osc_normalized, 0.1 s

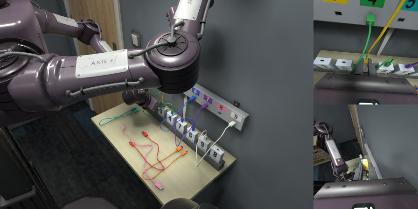R 573 20 501, 4 72 -70, 100 -6 0, 15. L 557 73 115, 77 17 -61, 21 -98 0, 11. Base. Camera 154 -658 796, 35 69 -63, 89 -46 0

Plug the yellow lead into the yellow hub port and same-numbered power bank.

[0.000, 0.000, 0.000, 0.000, 0.000, 0.000, 1.00, 0.000, 0.000, 0.000, 0.000, 0.000, 0.000, 0.56, 0.000, 0.000, 0.000]
